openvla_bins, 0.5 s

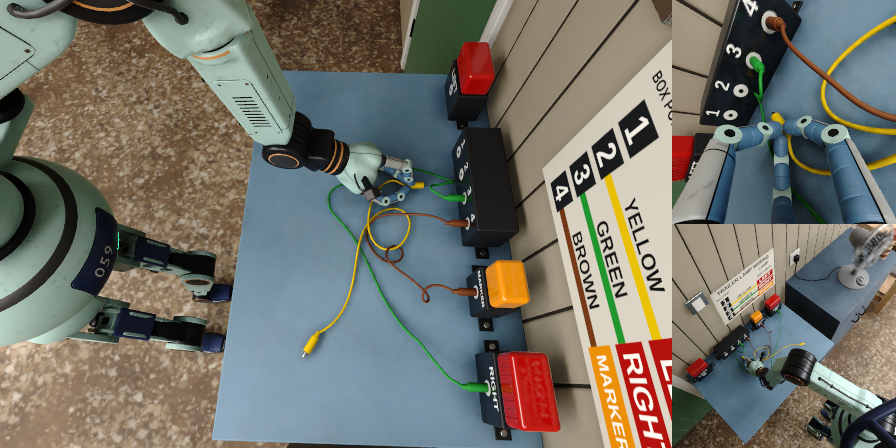R 136 -78 701, 86 23 47, -52 33 79, 5, tips 0 -11 143, 10 2 143, -10 2 143. Base. Camera 628, 0 -39 -92

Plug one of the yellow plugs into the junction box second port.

128 123 118 125 140 123 0 128 128 128 128 128 128 128 128 128 128 128 128
